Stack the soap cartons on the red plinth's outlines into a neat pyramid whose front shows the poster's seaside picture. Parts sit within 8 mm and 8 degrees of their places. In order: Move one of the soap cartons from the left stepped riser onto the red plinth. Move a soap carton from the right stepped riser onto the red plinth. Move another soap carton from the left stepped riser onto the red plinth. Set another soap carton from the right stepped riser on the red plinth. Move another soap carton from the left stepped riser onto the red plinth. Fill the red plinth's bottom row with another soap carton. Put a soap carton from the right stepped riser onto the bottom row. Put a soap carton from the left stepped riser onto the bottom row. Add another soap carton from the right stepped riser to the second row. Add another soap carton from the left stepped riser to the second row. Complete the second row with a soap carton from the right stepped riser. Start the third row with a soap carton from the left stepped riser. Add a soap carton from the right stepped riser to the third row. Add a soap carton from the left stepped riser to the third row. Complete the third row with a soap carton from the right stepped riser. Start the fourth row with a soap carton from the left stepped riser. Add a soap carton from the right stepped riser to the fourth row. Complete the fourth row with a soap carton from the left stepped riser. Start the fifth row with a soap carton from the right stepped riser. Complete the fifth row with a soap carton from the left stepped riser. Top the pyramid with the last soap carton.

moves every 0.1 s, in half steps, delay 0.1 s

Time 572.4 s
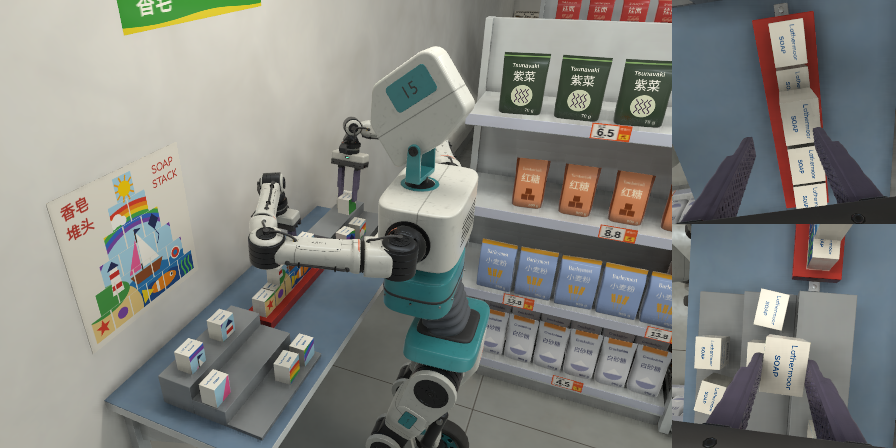C529 R504720688492599486414500550046e583665700 L452726602505599512410499544066e452668519

R442484414 L465502398496500501500
R441484412498498501500 L465502398496500501500
R441484412 L465502398496500501500
R440486415e423476479 L467502397496500501500
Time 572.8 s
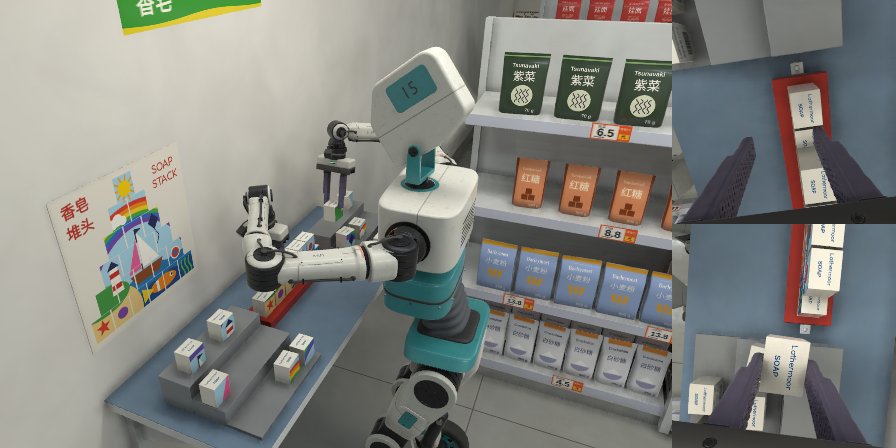C529 R493717671492599485413500549046e568662699 L445727582504599510410500544066e453670499

R439490413499498503500e422476473 L467502397494500502500
R441494412e420482467 L465502398
R441498412500498500500e420490462 L465502398497500502500
R441500412500498500500e419490455 L467500397497500502500
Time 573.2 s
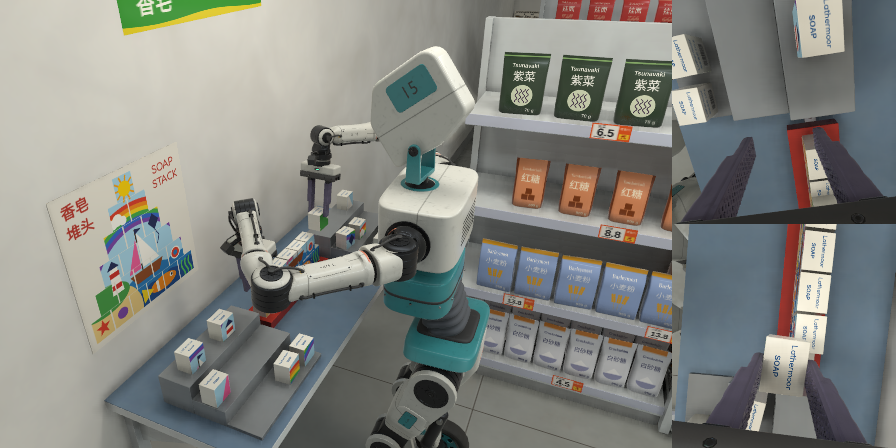C529 R478714649492599485412500548046e550657693 L437727556503600507410500544066e459671481

R441500412e423490450 L465502398496500501500
R442500414499498503500e427490445 L465504398496500501500
R439500413 L467510400496500501500
R441502412498498501500 L467516400497500502500
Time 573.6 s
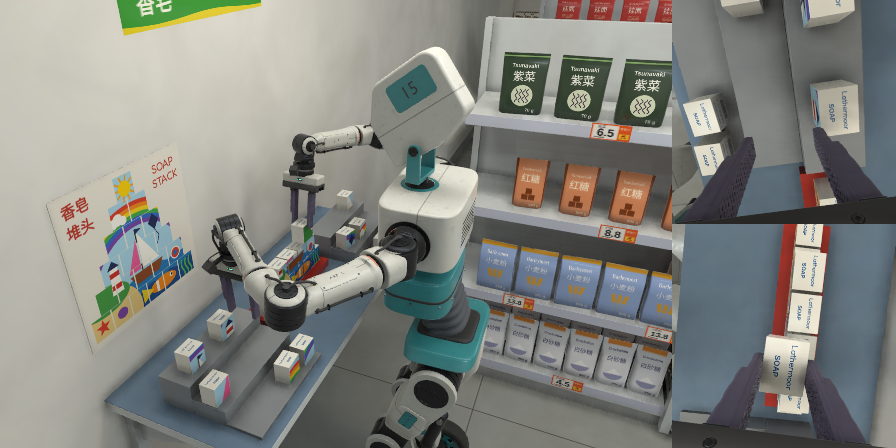C529 R465714629492599485412500547046e532655681 L429728533502600505410500544066e467672467

R441502412 L467520400495500503500
R441500412499498503500 L467524400
R440500415 L467524400497500502500
R440500415501498502500 L468522401497500502500
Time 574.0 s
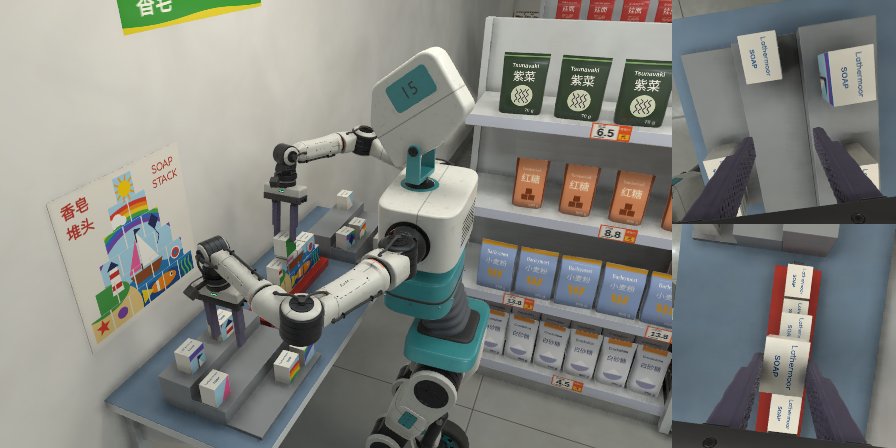C529 R452715610493599484411501546046e517655665 L422732511501600502410500544066e475673458

R448500426 L472518415497500502500
R464498447499498503500 L479514437
R478498471 L488508465
L494502487
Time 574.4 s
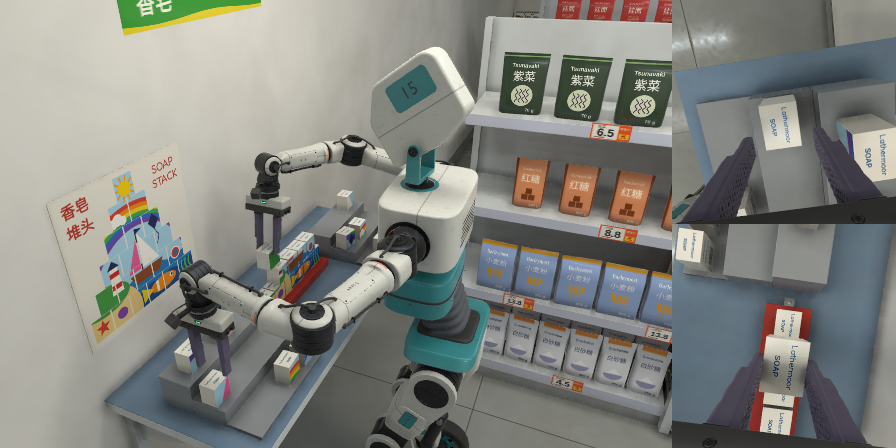C529 R441715593493599485410501544046e508656646 L416737492501600501410500544066e480674453

L499500498498500501500
L500500500
hold
hold
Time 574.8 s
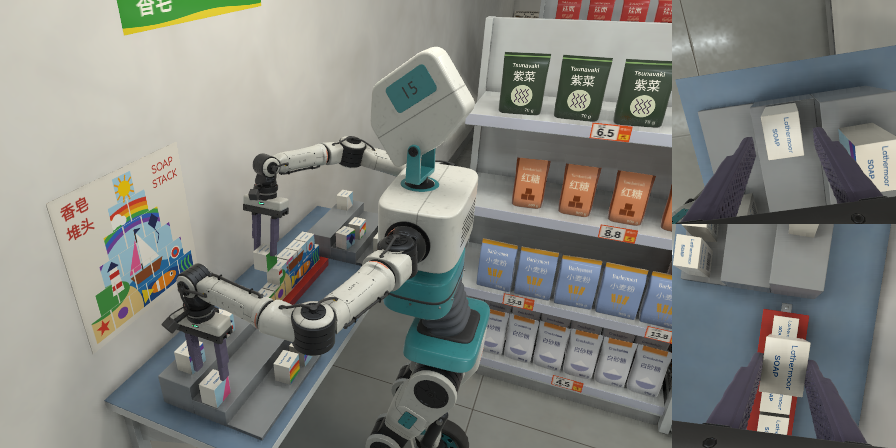C529 R440715592492598484410500544046e507656645 L416737491500600501410500544066e481674453

hold
R500498500
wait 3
R499546498 L501532502
R499590498 L504560502
R499594498 L503562501
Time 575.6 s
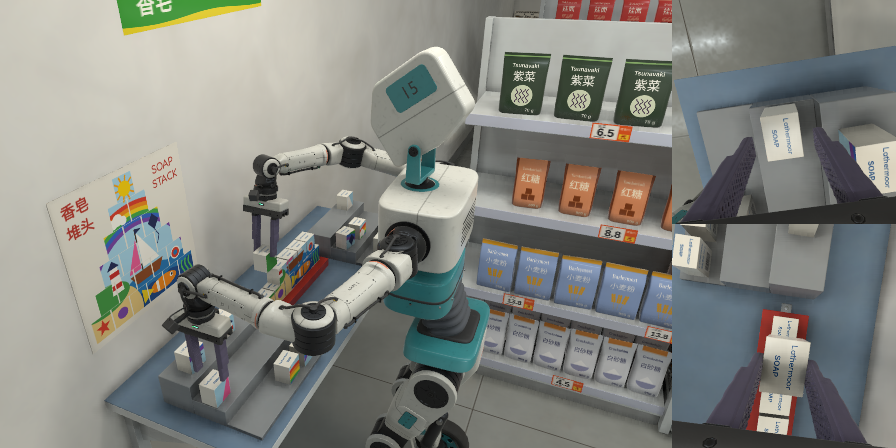C529 R440719592492598484410500544046e507658645 L416739491500600500410500544066e481674453

R500570500 L501546502e497500499
R503546501 L501530502
R500524500 L500516500
R500510500
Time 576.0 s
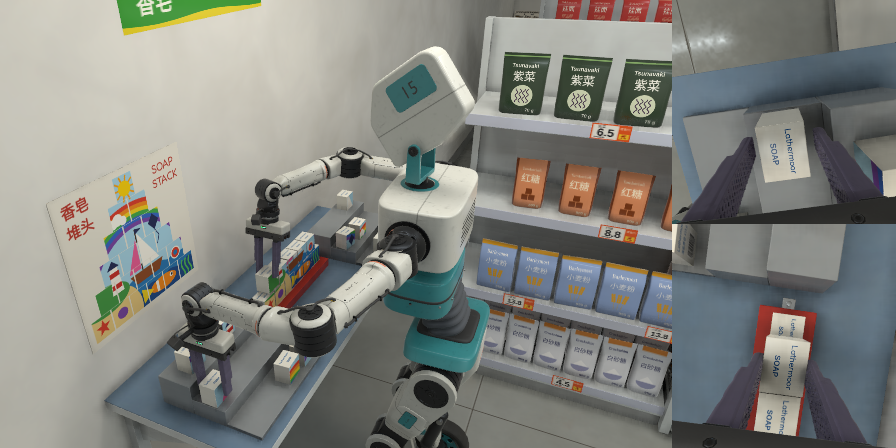C529 R440735592492598484410500544046e506666646 L416750491500600500410500544066e481675453

hold
hold
R500500500500500500520 L500500500500500500474
hold
hold
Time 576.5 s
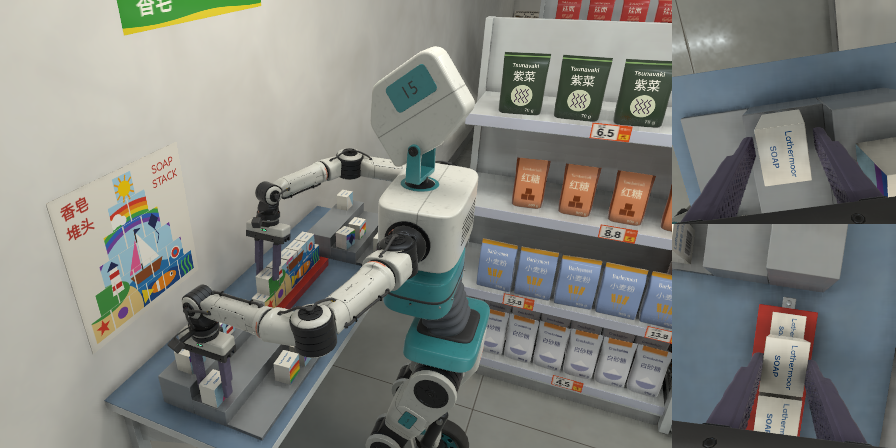C529 R440737592492598484410500544046e506667646 L416751491500600500410500544066e481675453

hold
hold
hold
R500496500 L501496502
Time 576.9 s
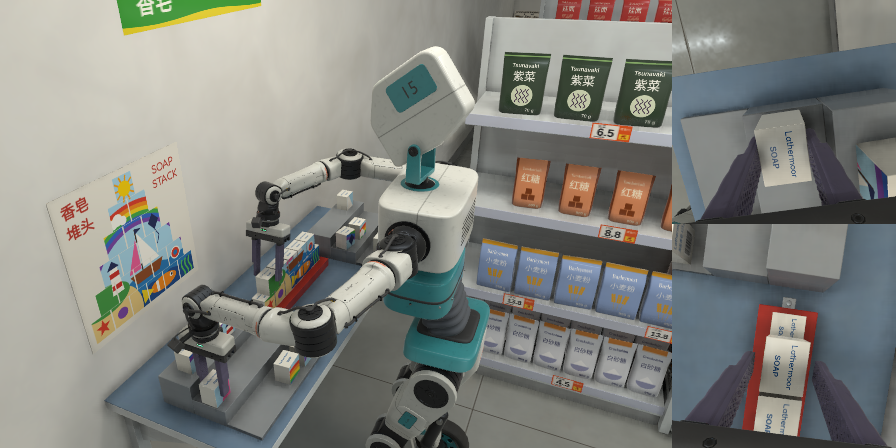C529 R440737592492598484410500544066e506667646 L416751491500600500410500544046e481675453

R501474502 L501476504500500500493
R506452506 L503454512498500501504
R523450520502500499500 L510444537
R543458539 L517444561
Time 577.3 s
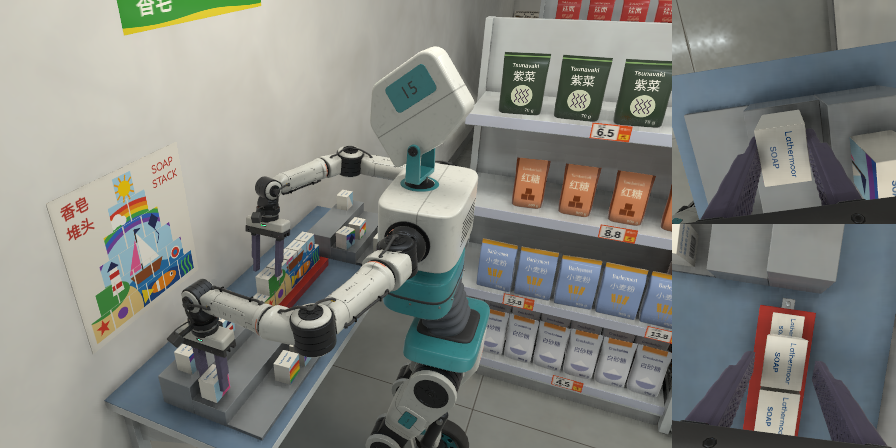C529 R440731592492598484410500544066e507664647 L416746492500600500410500544046e481675453

R562478557503500498500e536474572 L522452579
R576496567e550478585 L524458590
R581502571502500496500e554488584 L526462593e465488533
R582504573504500495500 L527462595502500499500
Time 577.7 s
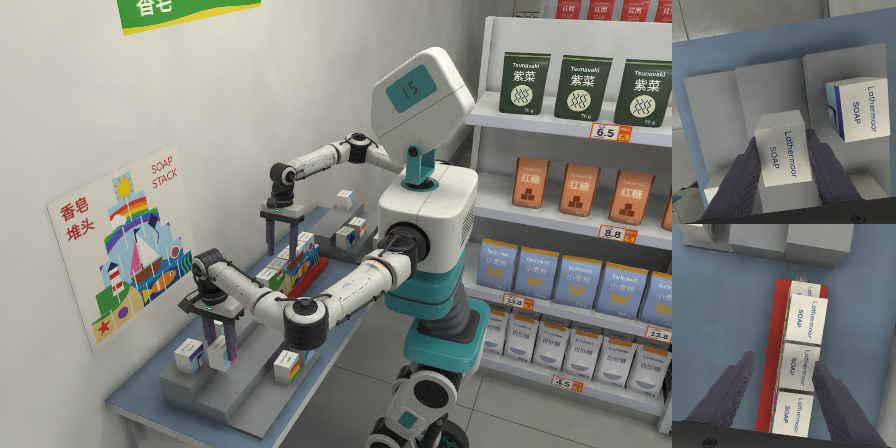C529 R453726604492599487410499544066e515658662 L421736508500600499410500544046e476674458

R582504573 L527462595
R582504573505500497500 L526462593
R581508574504500495500 L526462593
R582512573504500495500 L527464595
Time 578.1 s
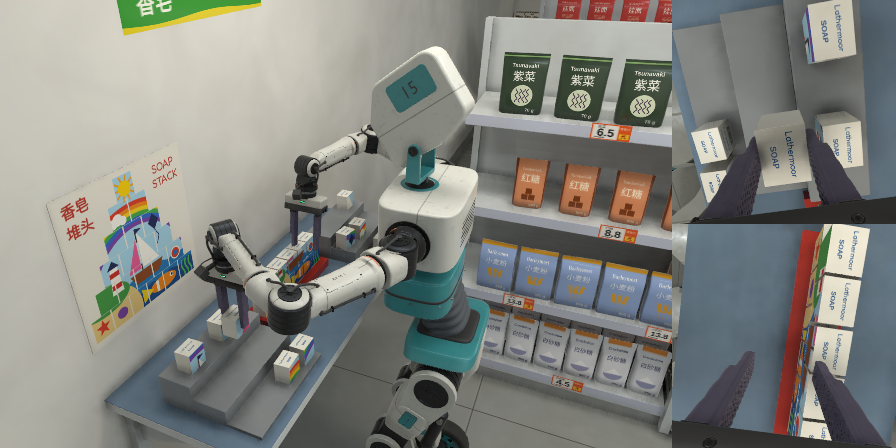C529 R471726620493599489410499544066e529657680 L427727529500600500410500544046e467671467

R582516573504500495500 L526470596e462480566
R581518571505500497500 L527476598e466480568
R579520572505498497500 L528486599e467486577
R579522572504500495500 L528494599e471492579
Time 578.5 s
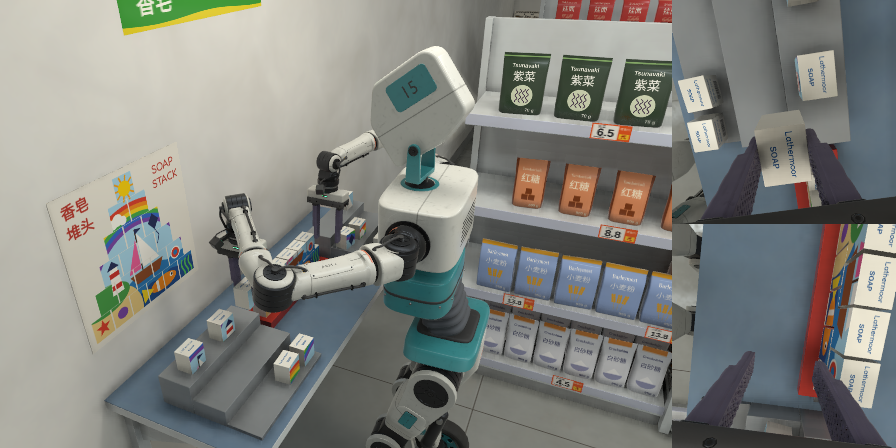C529 R489729636495600492410499544066e547659692 L432720551500600500410500544046e459667482

R579520572504500495500 L528498599e477492580
R581520571 L528498599
R580520569505500497500 L529496601
R580522569 L529496601
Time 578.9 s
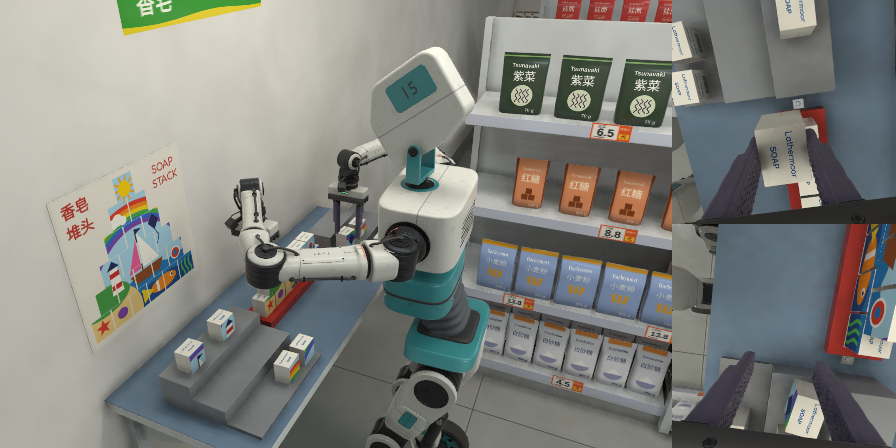C529 R504733650497600494410500544066e569664700 L438720570500600499410501544046e453666501

R577526569505500497500 L528498599
R577530569505500497500 L528500599e505490590
R576534567505500497500 L528500599e512488593
R571534563 L526498593
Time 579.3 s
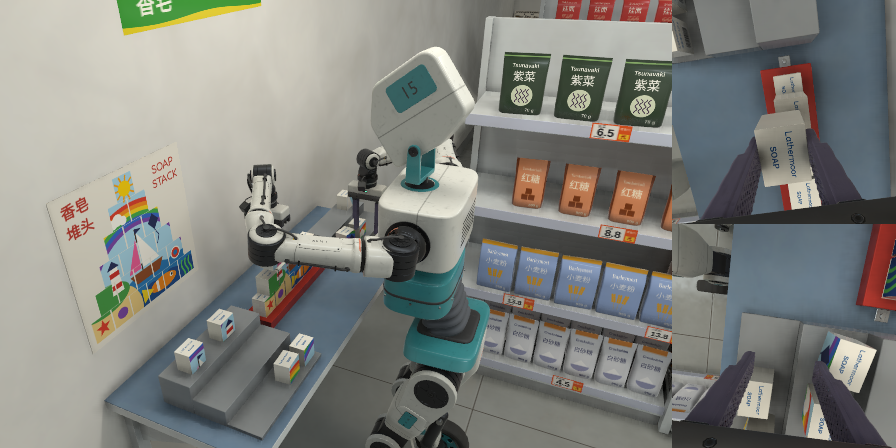C529 R524740667498600498410500544066e593670700 L445719595500600499410501544046e452664522

R558530550503500498500 L520498573
R539520534 L513498549
R518508517 L507498524
R506502506
